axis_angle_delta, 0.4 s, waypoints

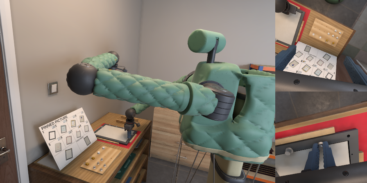R 538 -340 50, 0 0 -100, 19 98 0, 10. L 634 -97 511, 0 0 -100, 0 100 0, 110. Base. Camera 317 983 794, 13 -96 -25, -99 -15 6

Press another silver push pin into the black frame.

right position: -0.3 0.0 -1.8; rotation: -0.91 0.15 -0.40 0.1; gripper: 0.0
left position: -0.1 0.0 0.0; rotation: -0.36 0.93 0.09 0.1
base: 0.0 0.0 0.0
